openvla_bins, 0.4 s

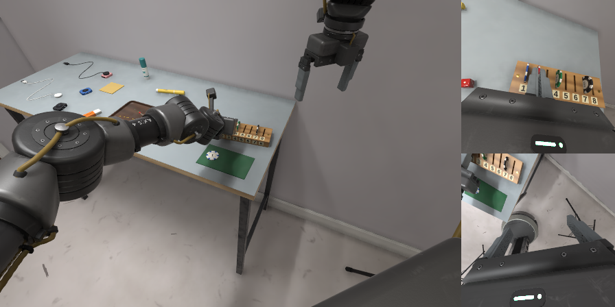R 212 -148 532, 0 69 72, 93 -26 25, 110. L -18 -104 768, 22 -17 96, 96 20 -19, 2. Camera 525, 0 -69 -72

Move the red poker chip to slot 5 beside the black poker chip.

128 128 128 128 128 128 255 128 122 122 128 128 128 1
